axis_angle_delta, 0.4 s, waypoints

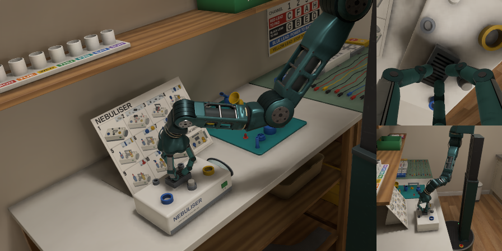R 315 445 112, 2 1 -100, -98 -20 -2, 23, tips 0 -21 151, 17 10 150, -16 9 150. Base. Camera -642 886 827, 78 -41 -47, -52 -84 -13

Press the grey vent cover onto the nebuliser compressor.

position: -0.3 -0.1 -1.0; rotation: -0.59 0.81 0.04 1.2; gripper: 0.4; thumb: 0.0 0.5 -0.2; index: -0.7 -0.5 -0.3; middle: 0.7 -0.4 -0.3
base: 0.0 0.0 -0.1
